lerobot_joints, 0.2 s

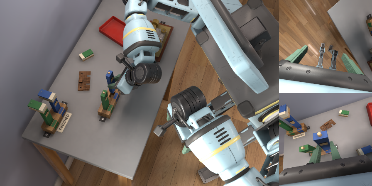R joints 147 27 -109 115 -105 101 -52, 530 -183 135, 47 -47 -75, -71 -70 0, 28. L joints 151 35 -87 111 119 -99 79, 413 128 238, 0 0 -100, 0 -100 0, 110. Torso joints 330. Base. Camera 670 418 1127, -19 -46 -87, -94 35 2
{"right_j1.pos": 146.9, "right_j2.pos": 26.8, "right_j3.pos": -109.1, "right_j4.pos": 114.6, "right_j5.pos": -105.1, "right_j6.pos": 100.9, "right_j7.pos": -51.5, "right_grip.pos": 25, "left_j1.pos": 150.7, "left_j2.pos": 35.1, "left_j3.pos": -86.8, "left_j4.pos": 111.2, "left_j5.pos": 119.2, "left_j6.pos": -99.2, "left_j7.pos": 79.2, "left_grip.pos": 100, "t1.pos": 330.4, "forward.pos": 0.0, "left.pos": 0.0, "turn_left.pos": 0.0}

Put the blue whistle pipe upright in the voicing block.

{"right_j1.pos": 145.7, "right_j2.pos": 26.4, "right_j3.pos": -111.9, "right_j4.pos": 117.7, "right_j5.pos": -111.1, "right_j6.pos": 99.9, "right_j7.pos": -50.9, "right_grip.pos": 0, "left_j1.pos": 150.7, "left_j2.pos": 35.1, "left_j3.pos": -86.8, "left_j4.pos": 111.2, "left_j5.pos": 119.2, "left_j6.pos": -99.2, "left_j7.pos": 79.2, "left_grip.pos": 100, "t1.pos": 330.4, "forward.pos": -0.1, "left.pos": 0.1, "turn_left.pos": 0.0}
